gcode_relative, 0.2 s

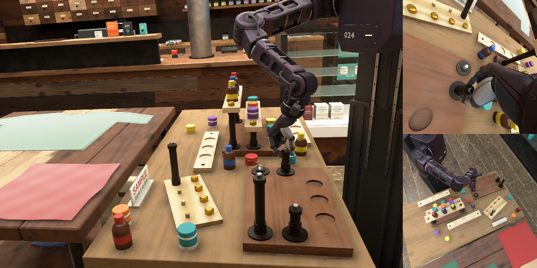R 411 -9 86, -13 28 -95, 41 -86 -31, 12, tips 13 21 104, 14 54 105, 6 38 52, -8 36 47, -18 35 43. Base. Camera 1058 610 477, -48 -81 -34, -84 54 -7

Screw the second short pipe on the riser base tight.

G91 G1 X0.3 Y0.0 Z0.1 A-0.1 B0.0 C13.8 S15.0
M100 (thumb) -0.5 -8.3 1.0
M100 (index) 0.6 7.5 1.0
